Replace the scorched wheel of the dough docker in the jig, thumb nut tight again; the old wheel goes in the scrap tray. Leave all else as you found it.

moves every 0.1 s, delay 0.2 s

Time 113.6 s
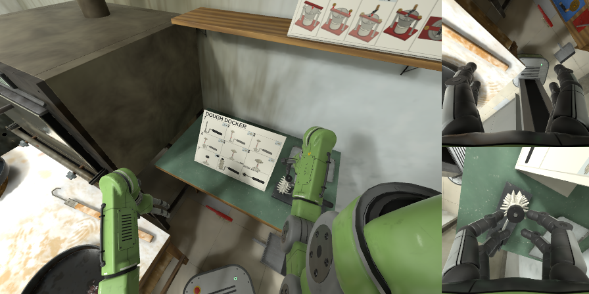C549 R582665346500600500493500600038t518473646i518527646m482519645r482481645e554622276 L431669308500600500597500523126t518574647i518426647m482426647r482574647e449621234

R494499506501443500500i500499500m500502501
R493499505500443500500
R492499503500443500500m500501500r500499500
R492499501500443500500
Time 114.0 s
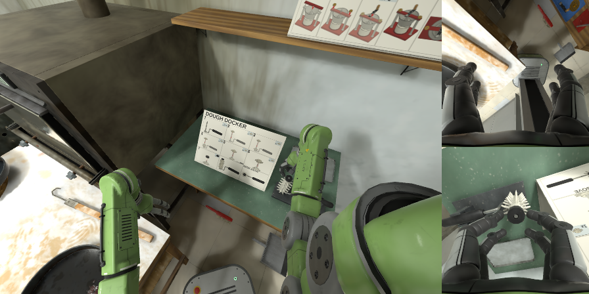C549 R580665349500600500419500559037t518474647i518526647m482525646r482475646e554618278 L431669308500600500597500523126t518574647i518426647m482426647r482574647e449621234

R491499499500443500500
R491499497501443500500
R492499495501442500500e496498494
R493499493500442500500e497502494
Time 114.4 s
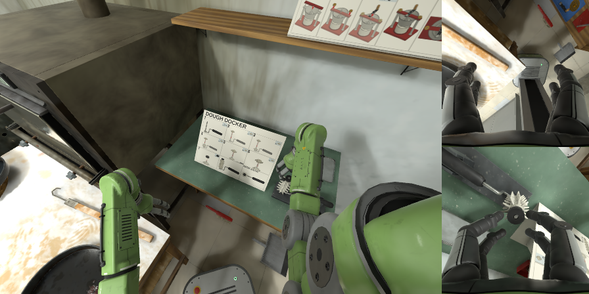C549 R577665350500600500403500477037t518474647i518526647m482526646r482474646e553614277 L431669308500600500597500523126t518574647i518426647m482426647r482574647e449621234

R494499493500443500500e497503494
R495500492500443500500e497503493
R497500490500443500500e497502492
R499499490500443500500e498502492
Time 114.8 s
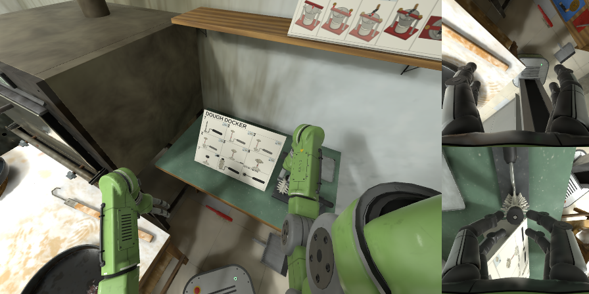C549 R574664347500600500455500411037t518474647i518526647m482526646r482474646e552614275 L431669308500600500597500523126t518574647i518426647m482426647r482574647e449621234

R501499490500443500500e499504493 Le500499500
R503499491500443500500e499503494
R505500492500442500500e500500495
R506500493500442500500e500500496
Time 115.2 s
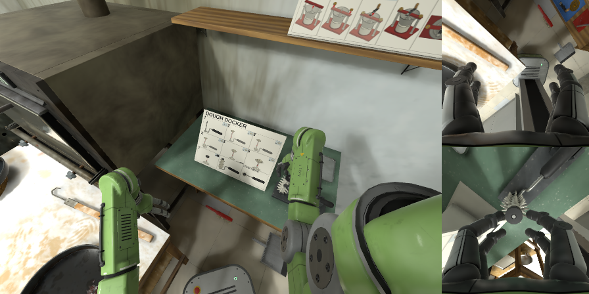C549 R573664344500600500539500408037t518474647i518526647m482526646r482474646e551615271 L431668308500600500597500523126t518574647i518426647m482426647r482574647e449620234

R507500494500443500500e501501497
R506499496500456500500e501501499
R503499498501479500500e500500500
R501499499
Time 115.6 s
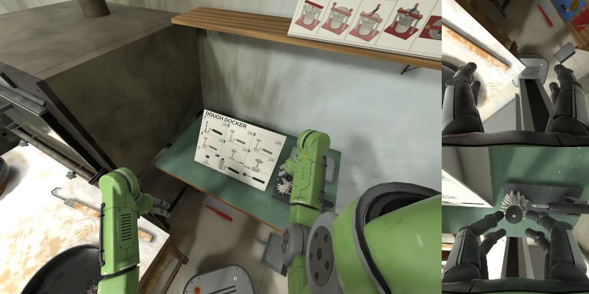C549 R576664341500600500595500468037t518474647i518526647m482526646r482474646e551615270 L431669308500600500597500523126t518574647i518426647m482426647r482574647e449620234

R500499499500500500500
hold
hold
R499499499t500506500i500495500m500495500r500505500
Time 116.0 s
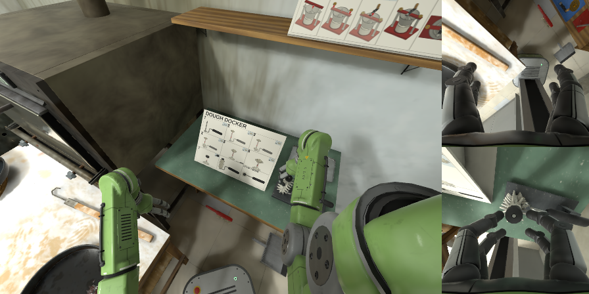C549 R577664341500600500598500478037t518474647i518526647m482526646r482474646e551615269 L431669308500600500597500523126t518574647i518426647m482426647r482574647e449620234

R499499499500501499500t500512500i500489500m500489500r500511500
R499499499500502499500t500505499i500494499m500494499r500506499
R499499499500503500500t500515494i500479492m500480492r500520492
R499499499500506500500t500527485i500463479m500466480r500534480
R499499499500510500500t500534480i500454469m500460473r500539473
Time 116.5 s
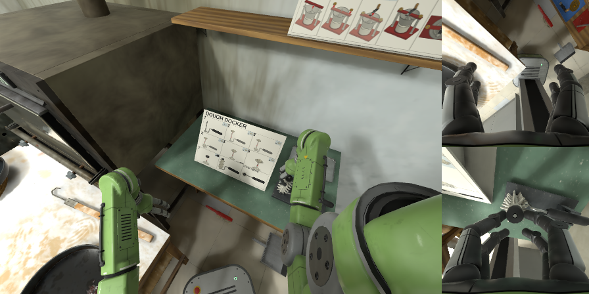C549 R576664341501600500597500477026t518479648i518521647m482518646r482482646e551615269 L431669308500600500597500523126t518574647i518426647m482426647r482574647e449620234

R498499500500517500500m500472481r500528481
R496499501501526500500t500534481i500452469m500470480r500530480
R495499502501540500500i500452468
R494499504500551500500
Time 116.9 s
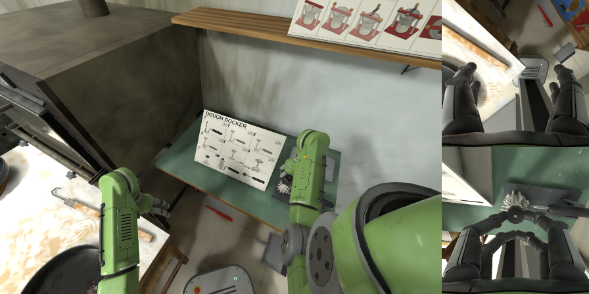C549 R576664341500600500592500461022t518482645i518520646m482505640r482495640e551616270 L431668308500600500597500523126t518574647i518426647m482426647r482574647e449620234

R494499506500557500500
R496499507501558500500
R498499507501558500500
R500498507500558500500
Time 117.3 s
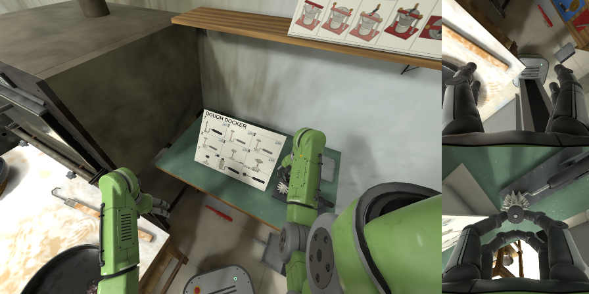C549 R573664344501600500544500410022t518482645i518520646m482505640r482495640e551620272 L431668308500600500597500523126t518574647i518426647m482426647r482574647e449620234

R502498507500558500500
R503499507501558500500e503502509
R505499506501558500500e503498506
R507498504501558500500e504498506
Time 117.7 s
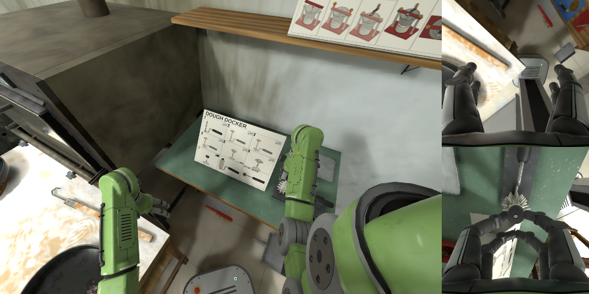C549 R573664347501600500459500409022t518482645i518520646m482505640r482495640e552624276 L431668308500600500597500523126t518574647i518426647m482426647r482574647e449620234

R508498502500558500500e504499505
R508499501500558500500e504501505
R508499499500558500500e503502503 Le500500501
R508499498501558500500e503500500
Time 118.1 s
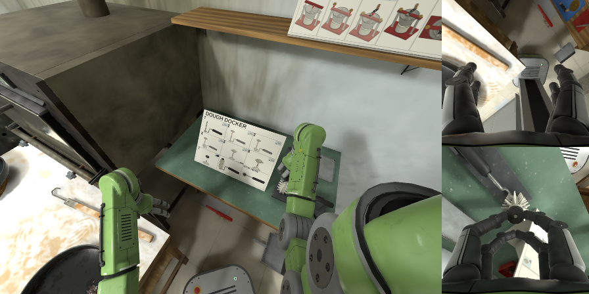C549 R576664350500600500404500473022t518482645i518520646m482505640r482495640e554624279 L431669308500600500597500523126t518574647i518426647m482426647r482574647e449620234

R508498496501558500500e502498498
R506498493500558500500e501500497
R505498492500558500500e501501496
R504499492500556500500e500500495
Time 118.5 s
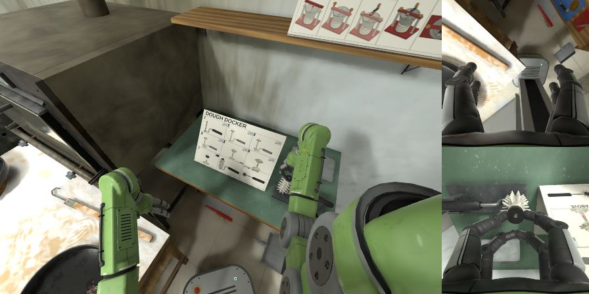C549 R580664349500600500418500557022t518482645i518520646m482505640r482495640e555624279 L431668308500600500597500523126t518574647i518426647m482426647r482574647e449620234

R501499493500543500500e500499495
R500499494500527500500e499499497
R500498496500513500500e500498499
R500498498500505500500
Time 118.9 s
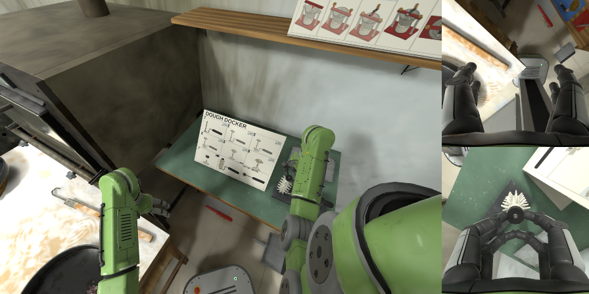C549 R582665346500600500481500598022t517482645i518520646m482505640r482495640e555624277 L431669308500600500597500523126t518574647i518426647m482426647r482574647e449620234

hold
Rt503533482i499452468
Ri498452468
Ri498452468
Rt501518493i499472488m500483491r500517491
R499499498500501500500t499500500i500499500m500499500r500501500
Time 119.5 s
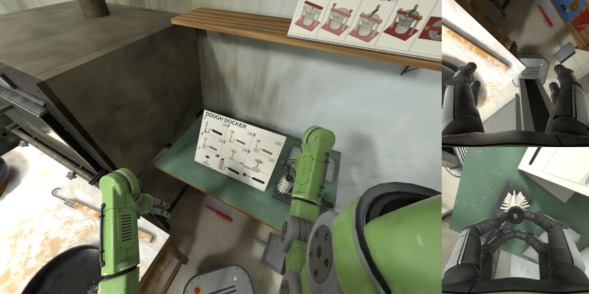C549 R582665346500600500492500600022t517482645i518520646m482505640r482495640e555625277 L431669308500600500597500523126t518574647i518426647m482426647r482574647e449620234

Rt500499500i500501500m500501500r500499500
Rt500499500i500501500
R500498499t500499499i500501499m500501499r500499499
Rt500498500i500501500m500502500r500498500
R501492499t501491500i500508500m500515503r500486503
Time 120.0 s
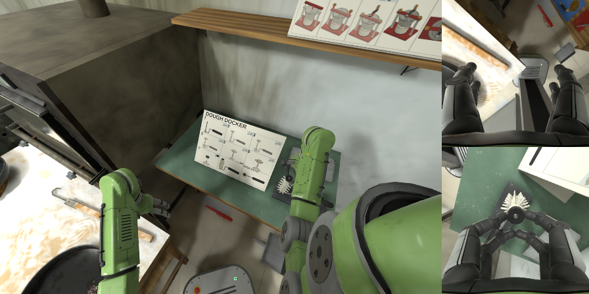C549 R582665346500600500492500600027t516479646i518523647m482507641r482493641e555625277 L431669308500600500597500523126t518574647i518426647m482426647r482574647e449620234

R501480499t502485500i500514500m500523504r500477504
R509473498t502482500i500517500m500527504r500472504
R523474497t501482501i500518500m500526503r500474503
R534478496t501487500i500514500m500520501r500480501
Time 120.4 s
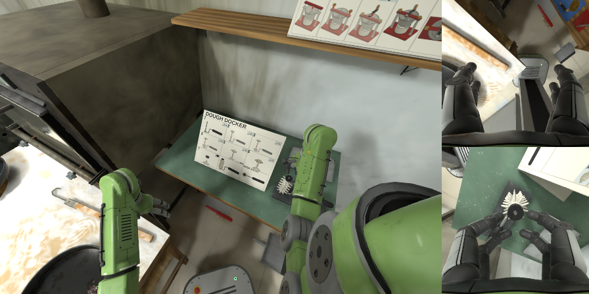C549 R582661346500600501493499600043t517471646i518530646m482519644r482481644e555622277 L431669308500600500597500523126t518574647i518426647m482426647r482574647e449620234

R540481496i500508500
R541484496t500498500i500503500m500506500r500494500
R541485496
R535486496
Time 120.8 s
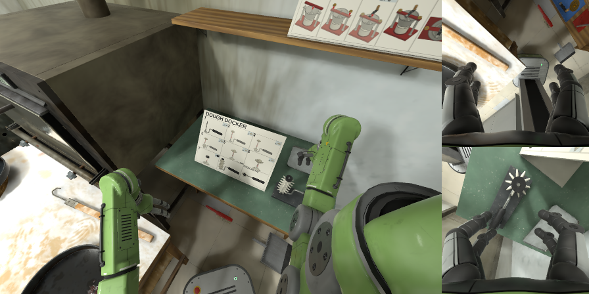C549 R596651345500600500493500600079t518452646i518547647m482545646r482455646e561614281 L431669308500600500597500523126t518574647i518426647m482426647r482574647e449620234

R526489497500501499500
R515493497
R505496498
hold
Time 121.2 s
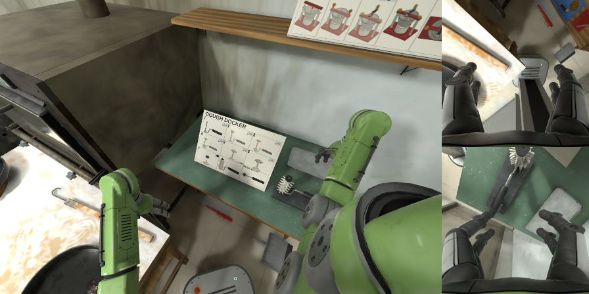C549 R610646343500600500493500600080t518452647i518548647m482548647r482452647e568609284 L431669308500600500597500523126t518574647i518426647m482426647r482574647e449620234

hold
hold
hold
hold
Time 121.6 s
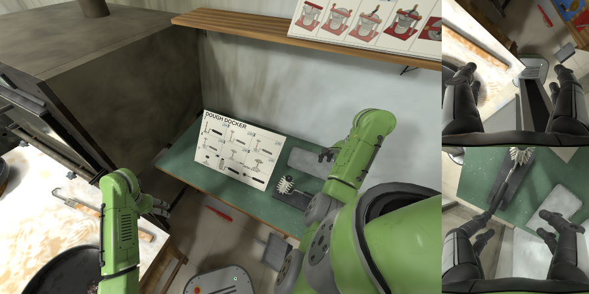C549 R612645343500600500494500600080t518452647i518548647m482548647r482452647e568608285 L431669308500600500597500523126t518574647i518426647m482426647r482574647e449620234

hold
hold
hold
hold
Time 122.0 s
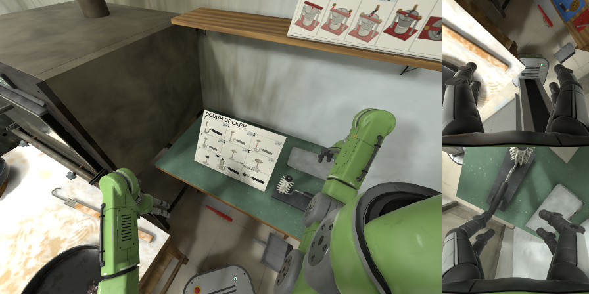C549 R612645343500600500494500600080t518452647i518548647m482548647r482452647e568608285 L431669308500600500597500523126t518574647i518426647m482426647r482574647e449620234

hold
hold
hold
hold
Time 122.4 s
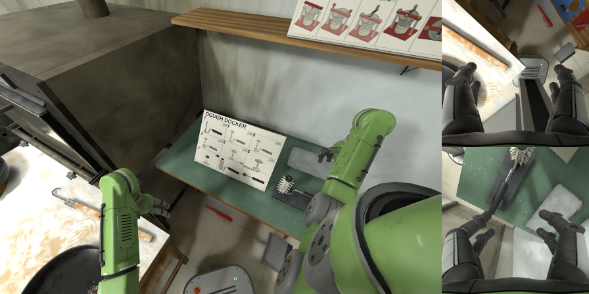C549 R612645343501600500494500600080t518452647i518548647m482548647r482452647e568608285 L431669308500600500597500523126t518574647i518426647m482426647r482574647e449620234

done
